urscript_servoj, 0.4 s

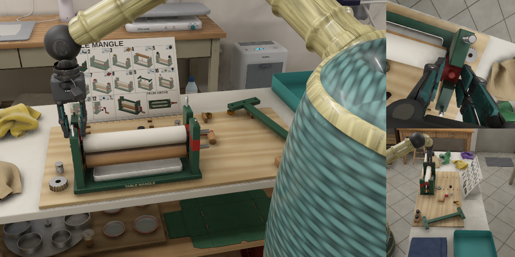R joints 121 27 42 90 -58 -61 -93, 824 -160 183, -1 1 -100, 70 72 0, 30. Torso joints 658. Base. Camera 65 462 706, 46 -74 -49, -84 -54 2
servoj([2.1126, 0.4712, 0.7398, 1.5776, -1.0105, -1.0692, -1.6202])
rq_move(187)
set_torso([0.658])
set_base([0.000, 0.000, 0.0000])

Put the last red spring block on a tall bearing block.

servoj([2.1086, 0.4699, 0.7367, 1.5769, -1.0134, -1.0624, -1.6199])
rq_move(210)
